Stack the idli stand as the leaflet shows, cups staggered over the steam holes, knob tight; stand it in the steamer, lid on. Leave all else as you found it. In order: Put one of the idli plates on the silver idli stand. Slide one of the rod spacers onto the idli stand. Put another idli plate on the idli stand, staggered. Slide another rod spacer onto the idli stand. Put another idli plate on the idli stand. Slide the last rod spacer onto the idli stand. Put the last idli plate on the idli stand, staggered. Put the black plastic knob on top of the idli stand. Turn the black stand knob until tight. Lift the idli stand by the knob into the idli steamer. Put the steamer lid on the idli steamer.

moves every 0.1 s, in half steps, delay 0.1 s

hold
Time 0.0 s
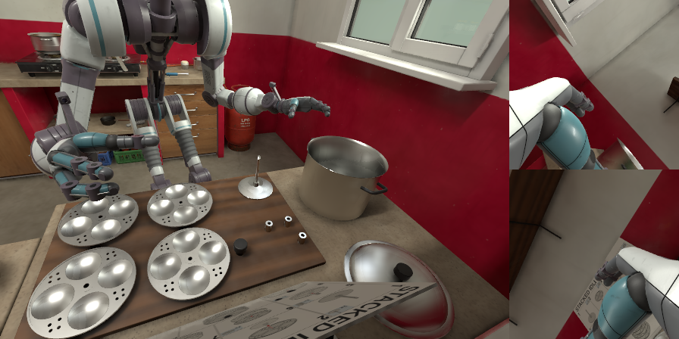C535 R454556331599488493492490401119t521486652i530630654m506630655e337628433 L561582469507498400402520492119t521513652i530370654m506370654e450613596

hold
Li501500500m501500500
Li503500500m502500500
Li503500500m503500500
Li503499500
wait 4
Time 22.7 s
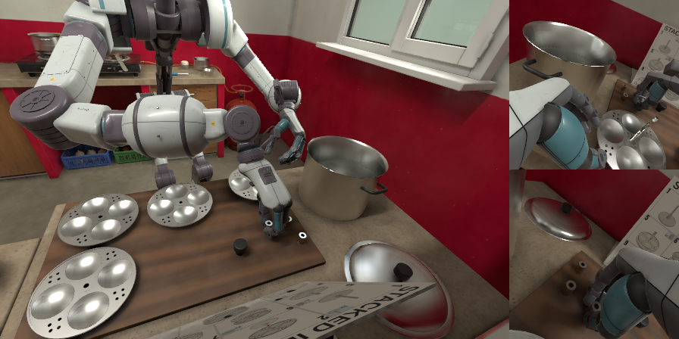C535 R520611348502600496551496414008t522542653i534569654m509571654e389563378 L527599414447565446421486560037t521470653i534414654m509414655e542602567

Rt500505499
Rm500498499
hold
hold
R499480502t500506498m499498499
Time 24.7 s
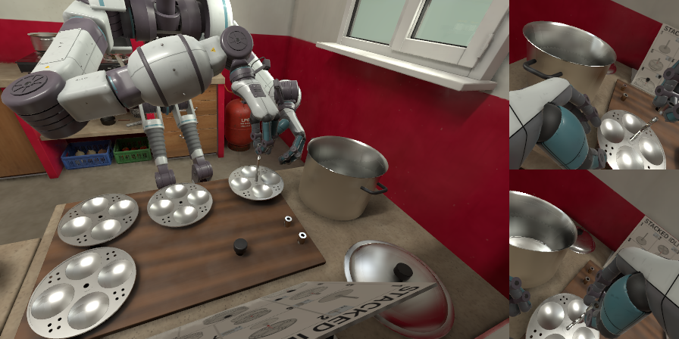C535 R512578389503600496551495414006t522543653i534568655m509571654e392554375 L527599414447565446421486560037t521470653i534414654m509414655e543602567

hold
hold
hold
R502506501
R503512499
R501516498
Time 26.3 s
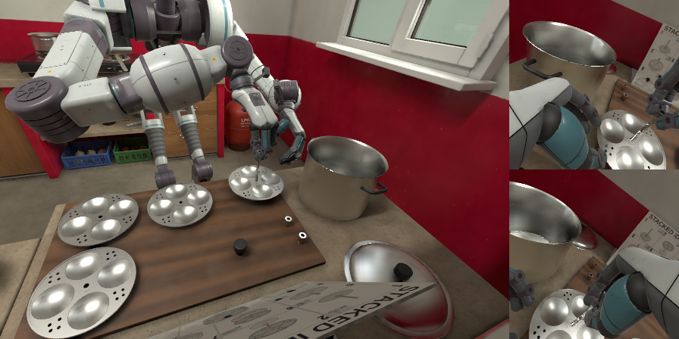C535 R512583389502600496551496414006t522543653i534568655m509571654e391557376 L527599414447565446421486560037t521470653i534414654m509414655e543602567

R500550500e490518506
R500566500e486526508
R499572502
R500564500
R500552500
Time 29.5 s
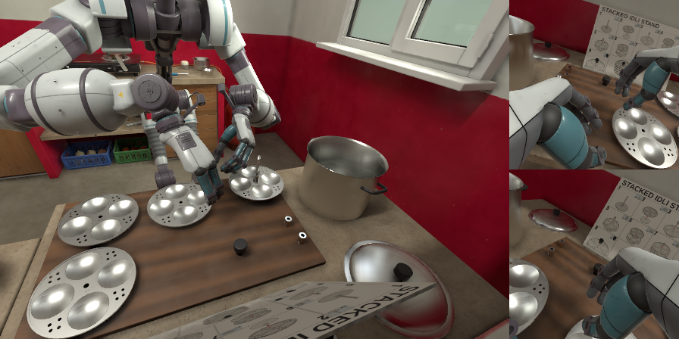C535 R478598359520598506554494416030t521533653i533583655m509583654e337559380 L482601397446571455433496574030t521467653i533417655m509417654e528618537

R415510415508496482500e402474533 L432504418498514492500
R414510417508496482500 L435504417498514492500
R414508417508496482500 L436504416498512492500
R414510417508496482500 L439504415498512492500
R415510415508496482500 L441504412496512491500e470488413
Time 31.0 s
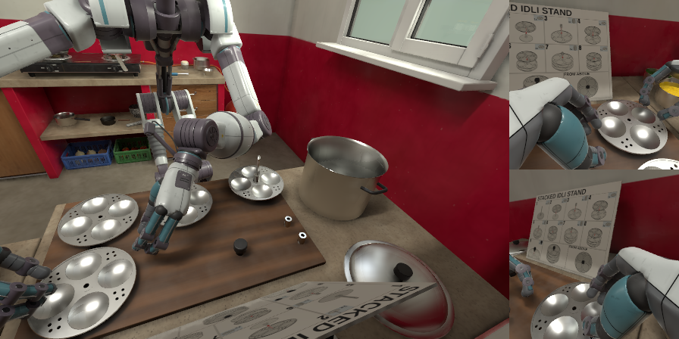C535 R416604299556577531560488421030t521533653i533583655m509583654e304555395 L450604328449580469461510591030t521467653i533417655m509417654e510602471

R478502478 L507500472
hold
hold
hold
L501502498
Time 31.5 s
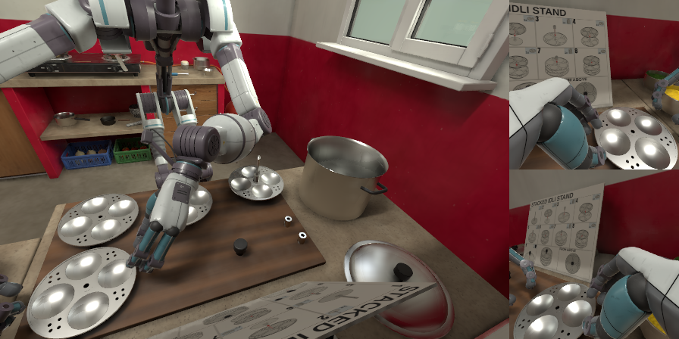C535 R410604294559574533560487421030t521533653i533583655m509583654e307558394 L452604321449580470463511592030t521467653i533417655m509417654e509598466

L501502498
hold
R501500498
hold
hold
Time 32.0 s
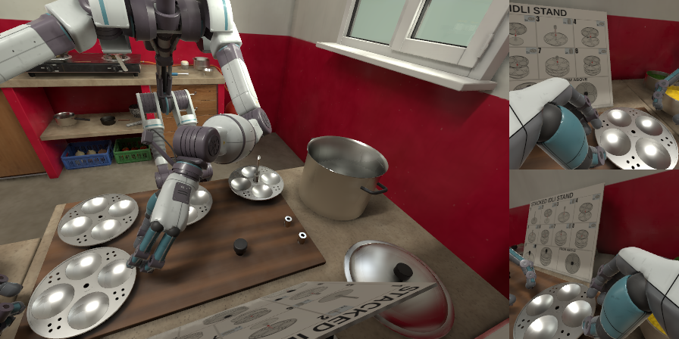C535 R410604293559574533560487421030t521533653i533583655m509583654e307558394 L452604321449580469463511592030t521467653i533417655m509417654e509598466

hold
R500516500 L499516497
R502530501499500497500 L497530494
R503540502 L493538491500498500500
R505534503 L492530490
R509520505 L489518491
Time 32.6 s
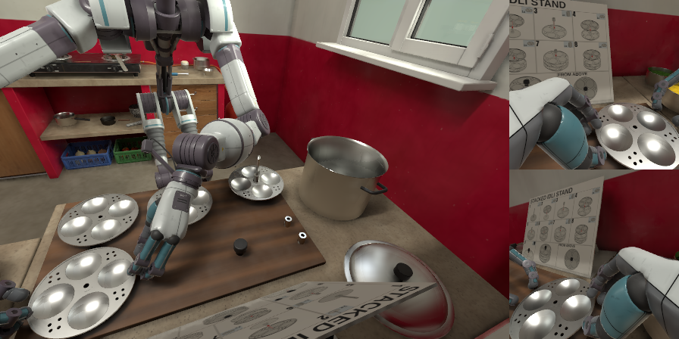C535 R411610294560573533560486421030t521533653i533583655m509583654e309560394 L451609319449580469462511592030t521467653i533417655m509417654e507600466

R512506507 L486506492
R515504509 L485506491
R514504508 L485506491m500499501
R514506508t502499501
Lm501498501
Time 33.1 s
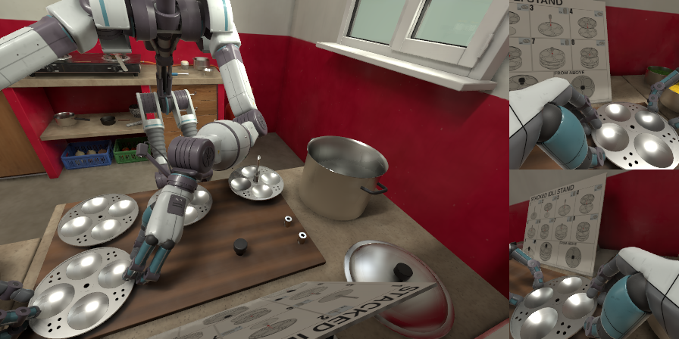C535 R412611295559574532560486421029t518533652i533583655m508583654e309561394 L449610318449580469462511592030t520467653i533417655m508418654e505600465

Rt504499501m501501501
Rt505499501 Lt503500501
Rt506498501
R513494505503498499500 L489492496t503500501m501497502
R517468507504498500500t507498501 L490468497501500503500
R530444520504496500500t507499501m501501501e491470492 L504444514501498503500t505500500
R553432543502492501500t508501501m501503501e490466494 L524432542501494503500t506499500m501496502e534496518
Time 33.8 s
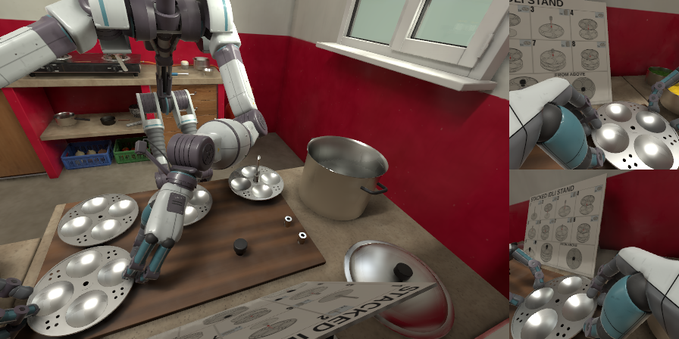C535 R413607295559574534560488421031t519531653i533583655m509581654e309560394 L450607318449581470461510591030t518468654i533417655m509418654e505599464

R577440566502488501500e495476492 L543438569501490503500e547508539
R591448575501486498500t508503500m501504501e504488493 L554446581499488502500t507499500m501496501e550516553
R596458578501486498500t509503500m501505502e510494492 L557456585499488502500t508499500e562510560
R596462578501484498500e516496489 L557460585501488503500e566504562
R597462580503484499500t509503500m501505502e520498486 L559458586501488503500t508499500e559504561
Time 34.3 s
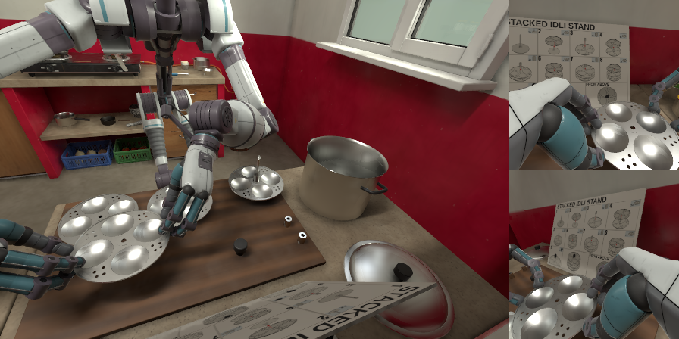C535 R430594309554574539568489427031t519531654i533583655m509582654e307554392 L464594336453580464451510587030t519467653i533417655m509417655e517601475

R596460582504484498500t509504500e524500484 L557460587501488503500t509499500m502497501e549508562
R597458583502484497500t509504499e528500484 L559458586500488500500e546504560
R597460583501484498500t510504499m501505502e532500482 L557458585500488500500t509499501e543500560
R597462583501484498500e538502478 L557460585499488502500t509499501e543500560
R598466586503484499500e544504477 L557464585501488503500e541500564
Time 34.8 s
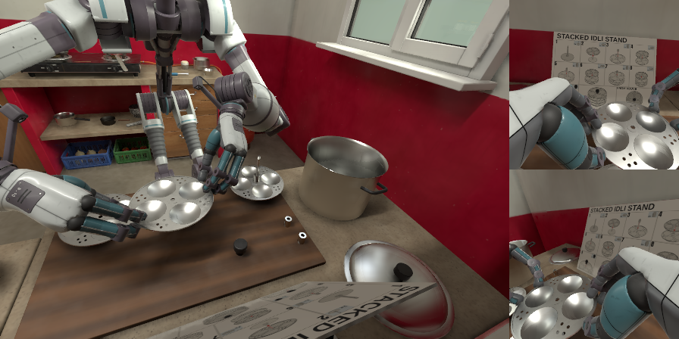C535 R450584327549574546576489437030t520533653i533583655m509584654e313553388 L482583358457580459441510580031t520467653i533417655m509416654e531602491

R600470587504484498500e551508477 L559470586501486503500m501497501e537500566
R601474588504482498500e558510476 L559474586500486500500e537498571
R603486589503480499500e565514476 L559486588500484500500e535500579
R605492590501480498500t510502500e573516476 L559490588500482500500t509499500e530500583
R607494591501480498500m501503502e578518479 L560496587501482503500t509498500e527498588
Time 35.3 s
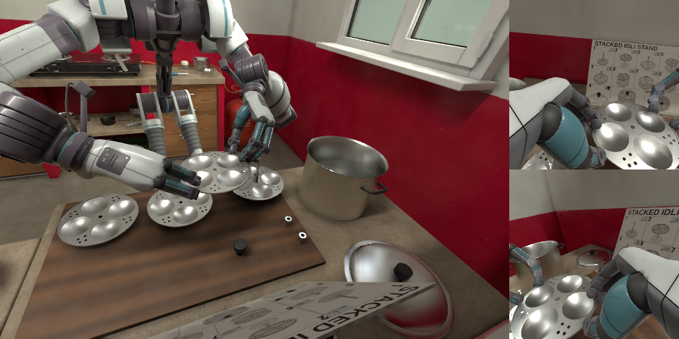C535 R473578345542574553585489448030t521533653i533583655m509584655e325554382 L499577381463580453431510571031t521468654i533417655m509416654e542601510

R604498592503480499500e582520479 L559498588501482503500e525496591
R604500592503480499500e586520481 L559500586499482502500m500498502e524494593
R601502588503480499500m501502501e586518484 L556500582500482500500
R586508579503484499500e576518489 L546508567500486500500
R564518561502490497500e553518497 L534518545500492500500m501498501
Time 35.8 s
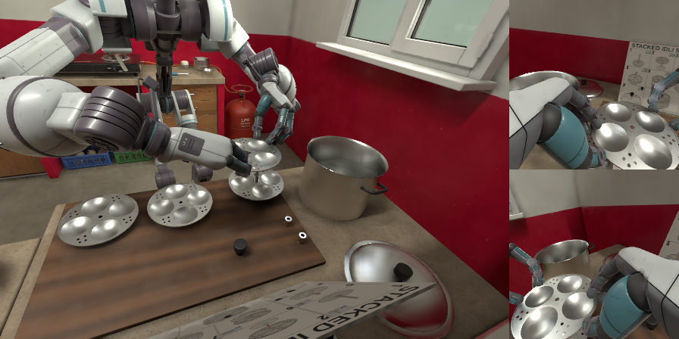C535 R496577364532574559592490462030t521533653i533583655m509584655e345557377 L516577403471580448420509559031t521468653i533417655m509416655e549600534

R537522543502494497500 L516522524
R519514527t510503501 L502512504t509498499
R510504518
Lm502499500
L492502493
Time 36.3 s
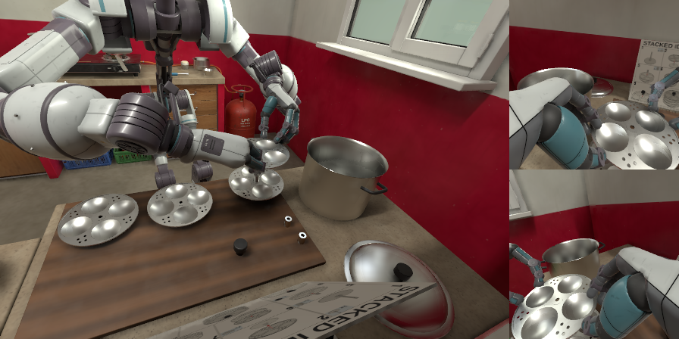C535 R501580368531574560593489466031t522532654i533583655m509583655e351560377 L521580408472581448419509557031t521468653i533417655m508416655e551598545

R509502517503500499500 L492502493499500502500t509497500
R510506518503496502500t509503499 L490504497500496504500
R515510518505494503500m500503501 L489506498501494505500t509496500
R515514518505494503500t509504499 L489512498500494504500
R513514517 L493514496
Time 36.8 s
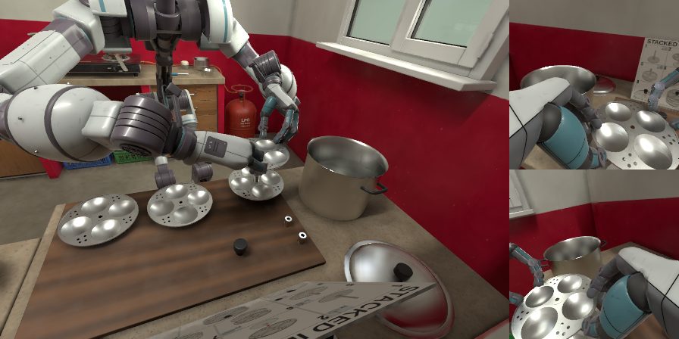C535 R502581369528574562594491468031t521532653i533583655m509583655e353560377 L520580410472581448417507555031t522468653i533417655m509416654e550599545

R509516517 L492516493m501499501
R507514516 L492512493t508496500
Rt510504500 L491508492
R507506516m501502501
L493502491499500502500m501500501
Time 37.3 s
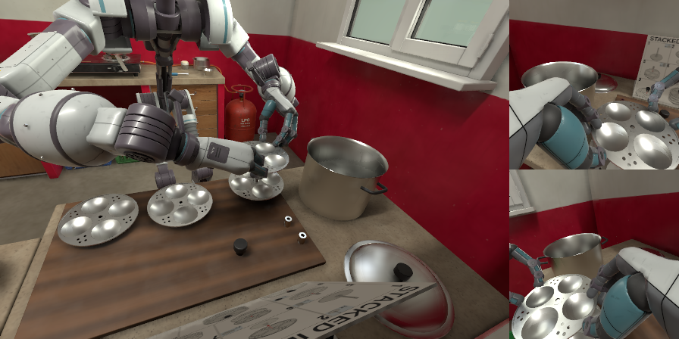C535 R502584369527573562595492469031t521532653i533583655m509584655e355561377 L520583410473581448416507554031t522467653i533417655m509416655e549600547

hold
Rt510504499
Lt508496500
R507508516 L492506490m501500500
R507518516501500498500 L491518492
R507534516t510505500 L491536492
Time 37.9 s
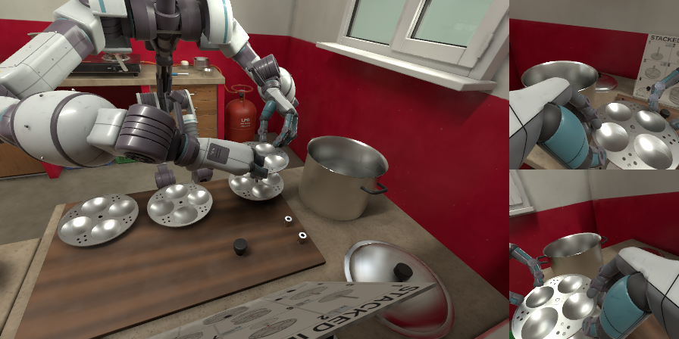C535 R502585369527574562595492469031t521532653i533583655m509584655e355561377 L520584410473581448416506554031t522468653i533417655m509416655e549600547

R506550517t511505500m501502501 L492552493m500501500
R507558516 L493558491t507496500
R507556516e503524511 L493554491e481516524
R507546516m501501501e502518508 L493542491496500500500e485512517
R507534516 L493532491
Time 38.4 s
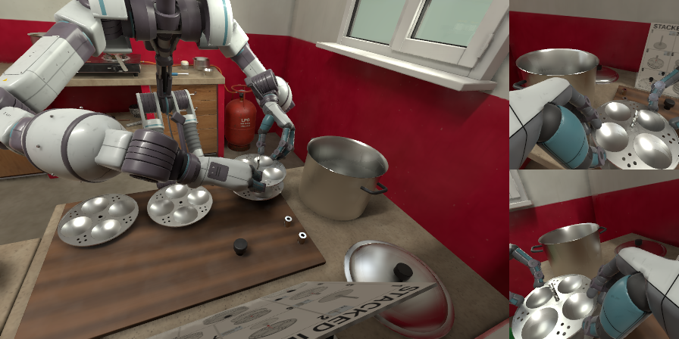C535 R502596369527574562595491469031t521533653i533583655m509584655e355567379 L520596410472581448416506554031t521468654i533417655m508416655e545603553

R507522516 L492520493m501501500
Lt508495499
L493502491m502501500
hold
hold
R501500503t511503499i500501500m500502500 L499498506t508496499i500499499m501499500
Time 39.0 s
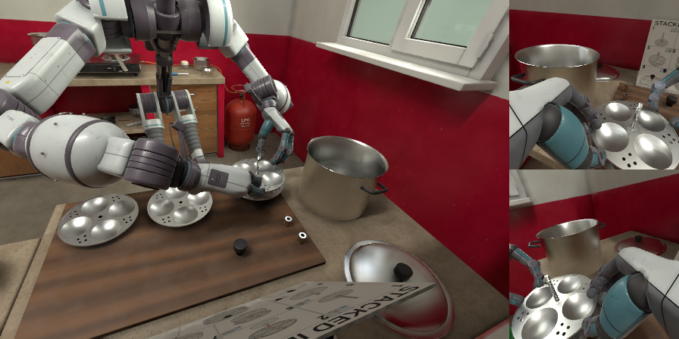C535 R502600369527574562595491469031t521532653i533583655m509584655e355568380 L520600410473581448416507554030t521467653i533417655m509417654e544604555

R495498488t511501499i500503500m500505500 L505494519t508499499i500496499m501497500
R501494479496504502500m500504500 L510484527t506501500i500496500m501496500
R512490479490510508500t499500500i500499500m500499500 L511474525500500500500t502503500m500497500
R528486484483516513500t492504500i500496499m499494499 L508466521t495504501m499499500
R539484486478522517500t492512497i500491498m499490497 L508466514t493504501
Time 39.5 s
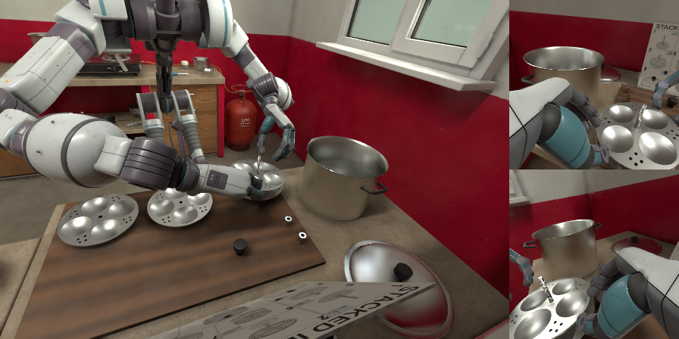C535 R503599366527576560594492467033t531534653i533586655m510588655e356567379 L522597414473580447416507554033t529467653i533413655m510413655e545602560

R545484487475524518500t496521494i499489497m499488496 L505476508
R547486488473524519500t497495501i500502501m500501501e536440475
R547494488473524519500e545446478
R547498488473524519500i501507502
R548504489473524519500
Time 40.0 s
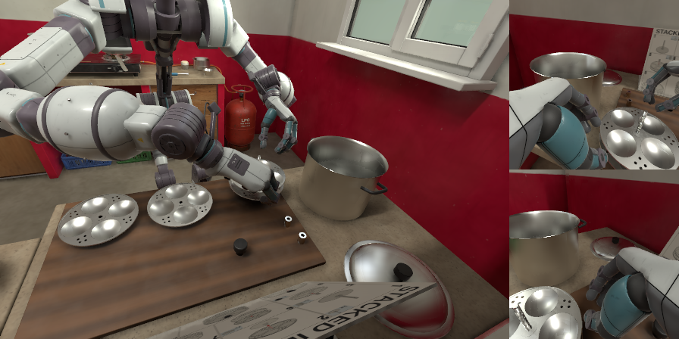C535 R513596361524589538587498450022t522539652i533581654m509581654e364554373 L523592416473580447416507554038t522471654i533413655m509413655e547599560

R549508487472524520500m500501500
R549512487472524520500
R549514487472526520500
R548518489473524519500
R546518490475522518500
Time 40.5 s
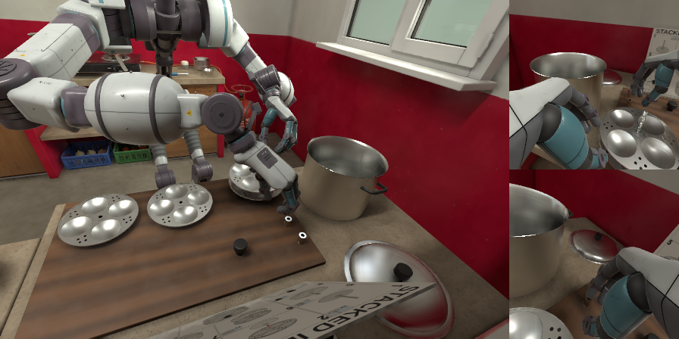C535 R525599357513598513575499433030t521533653i534583655m509583655e381548372 L523592416473581447416507554038t522471654i533413655m509413655e547599560

R536518491479518516500e571486509
R526512492484514511500
R515506495
hold
hold
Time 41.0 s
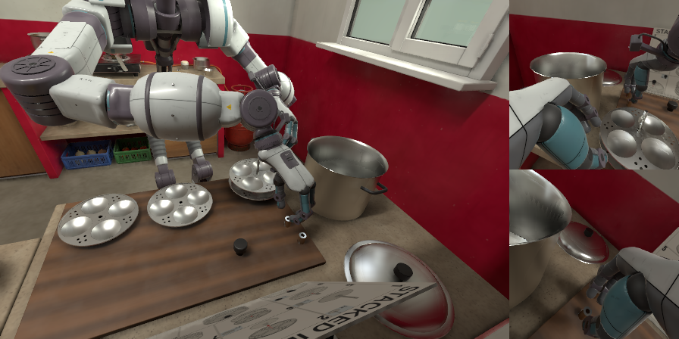C535 R532602354503600497565496424030t521533653i534583655m509583655e396545374 L523592416473580447416507554038t522471654i533413655m509413655e547599560

hold
hold
R501514498499502502500t500501500i500499500m500499500
R503526495t500505499i500497499m500498499
R503534495t500501500i500499500m500499500
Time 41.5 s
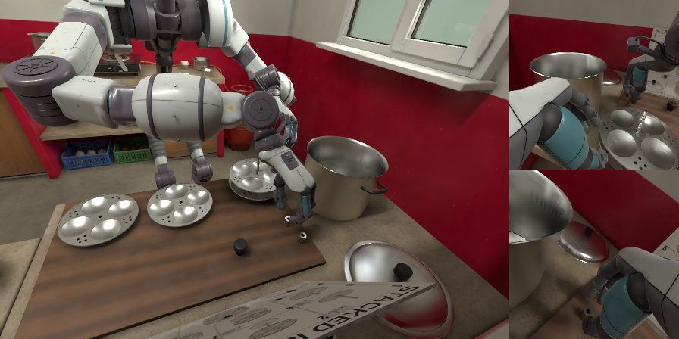C535 R532604354503600497565496424029t521533653i534583655m509583655e397546374 L523592416473580447416507554038t522471654i533413655m509413655e547599560

R500530496t500504499i500498499m500498499
R498526499t501506499i499497500m500497499
R500522500t501508498i499496499m500496499
R500514500
Rt499494501i501503500m500502501
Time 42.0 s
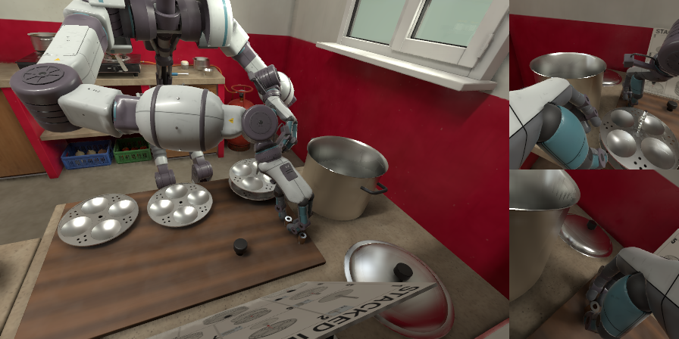C535 R533610353503600497565496424016t522542651i533578654m509579653e397550375 L523592416473580447416507554038t522471654i533413655m509413655e547599560

Ri501503501
Rt499495502i501502501m500500501
Rt500502501i500497501m500496501
Ri500496500
Rt500505500i500495500m500495500
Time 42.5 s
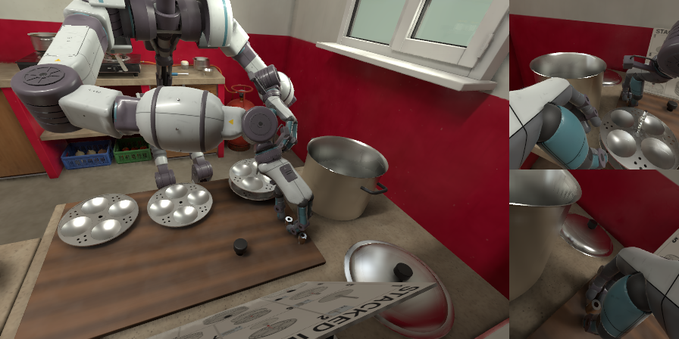C535 R533611353503600496565496424021t521537653i534579655m509578655e397550375 L523592416473580447416507554038t522471654i533413655m509413655e547599560

Rt500505500i500494500m500494500
Rm500494500
Rt500504500i500494500m500494500
Rt500502500i500494500m500494500
Rt500501499i500499499m500498499
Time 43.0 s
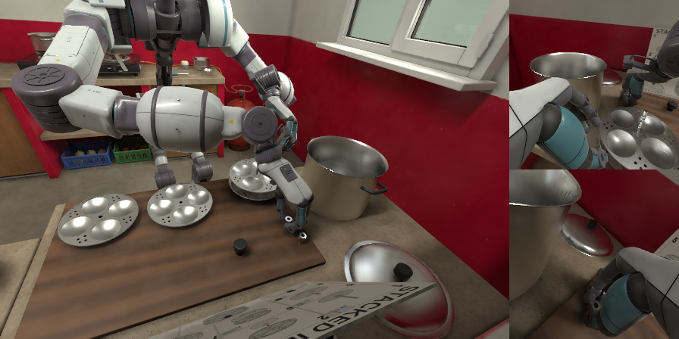C535 R533611353503600496565496424008t522542654i534572655m509570655e397550375 L523592416473580447416507554038t522471654i533413655m509413655e547599560

Rt500505498i499499499m500498498
Rt501510497i499498498m500497497
Rt501511497i499496499m500496498
hold
Rt500509498
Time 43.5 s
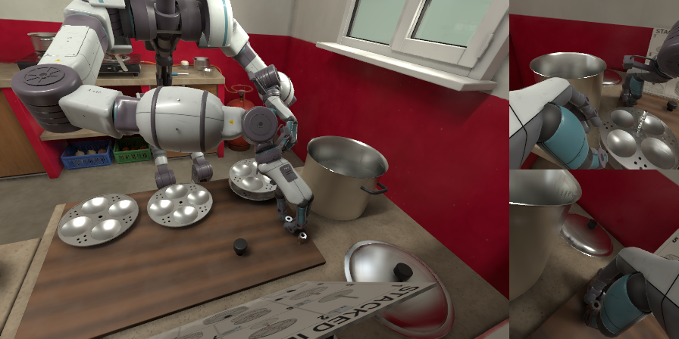C535 R533611353503600496565496424007t522544653i534571655m509570655e397550375 L523592416473580447416507554038t522471654i533413655m509413655e547599560

hold
Ri499495498
hold
hold
R499480502e499482495
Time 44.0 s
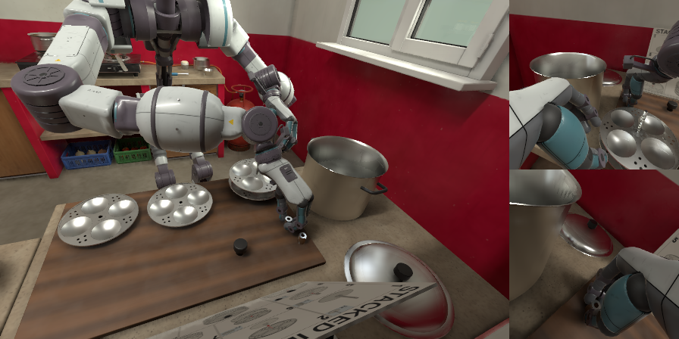C535 R533611353503600496565496424006t522544653i534571654m509570655e397550375 L523592416473580447416507554038t522471654i533413655m509413655e547599560

R496456507
R487434522
R477428542
R469426556e473466486
R464426565
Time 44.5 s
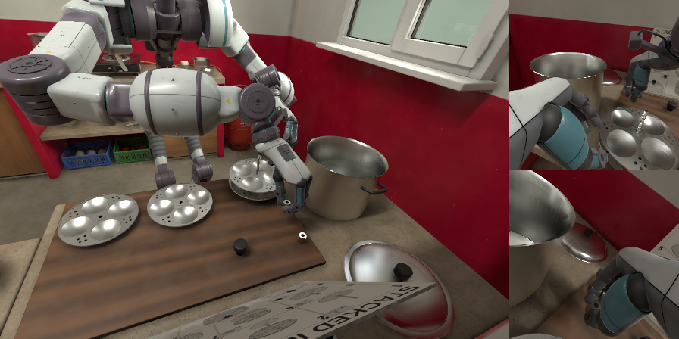C535 R530598359503600496564495424006t522544653i534571654m509570655e395545373 L523592416472580447416507554038t522471654i533413655m509413655e547599560

R460428567
R461430570
R461434570501500503500e485466491
R460438572e485466491
R458456575e485476494
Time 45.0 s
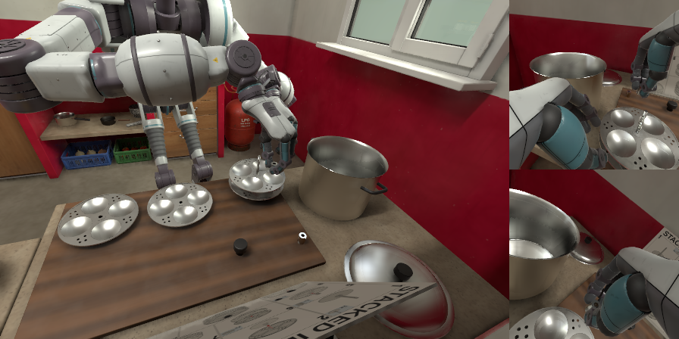C535 R520581375503600496564494424006t522544653i534571654m509570655e388538371 L523592416472580447416507554038t522471654i533413655m509413655e547599560

R457476572e486490496
R466502557
R480516537 L500500500
R493516517
R499508506
